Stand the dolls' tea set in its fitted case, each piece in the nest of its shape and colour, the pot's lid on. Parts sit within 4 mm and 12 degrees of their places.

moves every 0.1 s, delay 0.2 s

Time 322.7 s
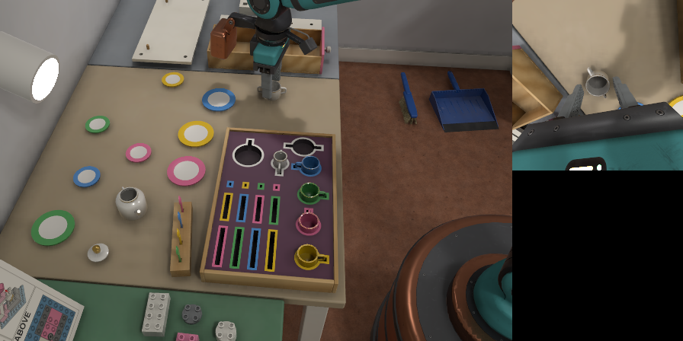C550 R508678458501600500468500405055

R501498499500500501480
hold
hold
hold
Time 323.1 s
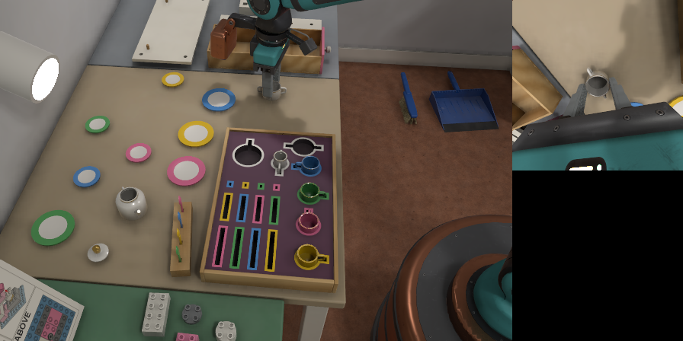C550 R508678458500600500468500405041

R501494496500500500491
R503484491
R507476478
R513471462
R517472447500501500500
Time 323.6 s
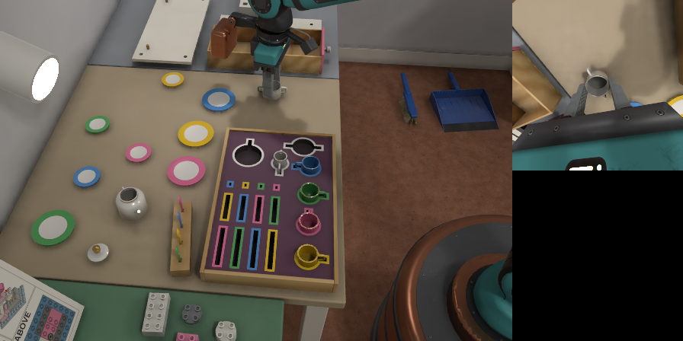C550 R509676457500600500467500405041

R520474438
R521478434
R522481432
R522487432
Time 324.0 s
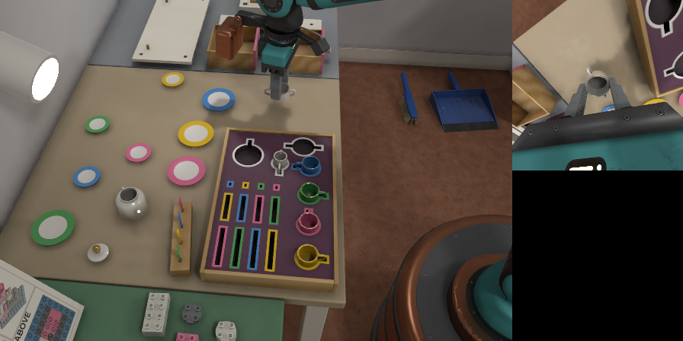C550 R513668443500600500467500406041

R521493433499501500500
R519503443
R514513458
R509516475
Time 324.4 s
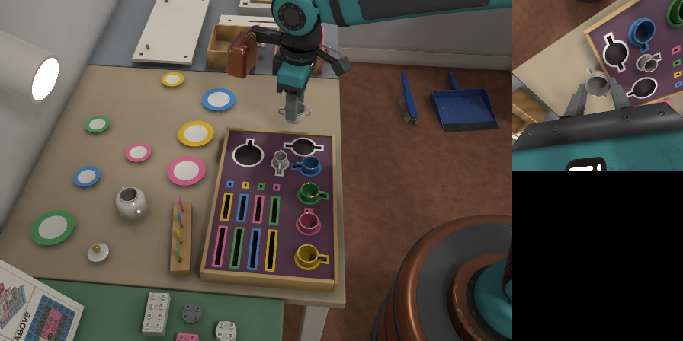C550 R521664419500600500466500406041

R504512487
hold
hold
hold
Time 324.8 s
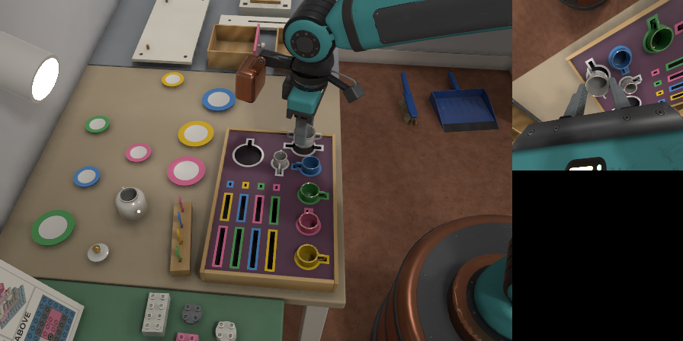C550 R523668411500600500466500406041

R501499500
hold
R501502500501500500500
R501505500
R501508500
R501508500
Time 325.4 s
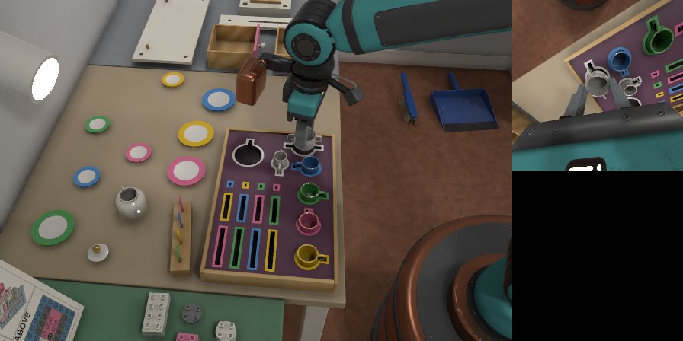C550 R523669411500600500466500406041

R501510500
R501510500
R501508500
hold
